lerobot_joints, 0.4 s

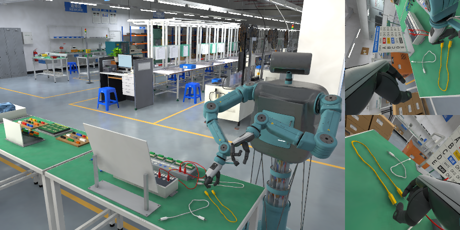R joints 77 22 -117 85 30 -58 104, 520 -119 27, -1 0 -100, 99 -12 -1, 11, tips 17 29 107, 18 65 108, 6 43 74. L joints 68 21 -68 104 24 -85 14, 550 65 264, 41 40 -82, -71 71 0, 15, tips 15 -26 124, 16 -68 125, 7 -44 74. Torso joints 383. Base. Camera 1548 744 832, -62 -73 -28, -76 65 1
{"right_j1.pos": 76.6, "right_j2.pos": 21.9, "right_j3.pos": -116.6, "right_j4.pos": 85.0, "right_j5.pos": 29.8, "right_j6.pos": -57.7, "right_j7.pos": 103.6, "right_grip.pos": 11, "right_thumb_x.pos": 17.3, "right_thumb_y.pos": 28.7, "right_thumb_z.pos": 106.7, "right_index_x.pos": 17.5, "right_index_y.pos": 65.3, "right_index_z.pos": 107.8, "right_middle_x.pos": 6.5, "right_middle_y.pos": 43.4, "right_middle_z.pos": 74.2, "left_j1.pos": 68.0, "left_j2.pos": 21.1, "left_j3.pos": -68.2, "left_j4.pos": 104.4, "left_j5.pos": 23.8, "left_j6.pos": -84.6, "left_j7.pos": 13.7, "left_grip.pos": 15, "left_thumb_x.pos": 14.5, "left_thumb_y.pos": -26.2, "left_thumb_z.pos": 124.3, "left_index_x.pos": 15.5, "left_index_y.pos": -67.8, "left_index_z.pos": 125.5, "left_middle_x.pos": 6.5, "left_middle_y.pos": -43.6, "left_middle_z.pos": 74.1, "t1.pos": 382.8, "forward.pos": 0.0, "left.pos": 0.0, "turn_left.pos": 0.0}

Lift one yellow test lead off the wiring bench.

{"right_j1.pos": 73.2, "right_j2.pos": 16.3, "right_j3.pos": -115.2, "right_j4.pos": 79.0, "right_j5.pos": 31.3, "right_j6.pos": -65.1, "right_j7.pos": 112.1, "right_grip.pos": 11, "right_thumb_x.pos": 17.1, "right_thumb_y.pos": 28.0, "right_thumb_z.pos": 106.6, "right_index_x.pos": 17.7, "right_index_y.pos": 65.8, "right_index_z.pos": 107.9, "right_middle_x.pos": 6.5, "right_middle_y.pos": 44.0, "right_middle_z.pos": 74.2, "left_j1.pos": 68.2, "left_j2.pos": 21.0, "left_j3.pos": -68.1, "left_j4.pos": 104.5, "left_j5.pos": 23.9, "left_j6.pos": -84.8, "left_j7.pos": 13.7, "left_grip.pos": 15, "left_thumb_x.pos": 15.0, "left_thumb_y.pos": -26.3, "left_thumb_z.pos": 124.8, "left_index_x.pos": 15.5, "left_index_y.pos": -67.6, "left_index_z.pos": 125.5, "left_middle_x.pos": 6.5, "left_middle_y.pos": -43.7, "left_middle_z.pos": 74.2, "t1.pos": 381.2, "forward.pos": 0.0, "left.pos": -0.3, "turn_left.pos": 0.0}
